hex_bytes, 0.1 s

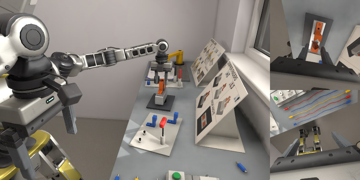R -168 249 279, 0 100 0, -30 0 -95, 110. L 131 432 990, 0 100 0, 94 0 -33, 40. Base. Camera 577, -2 43 90, 100 4 0

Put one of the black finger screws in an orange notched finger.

8008008008008008000007887FE78E800800800C30800800800
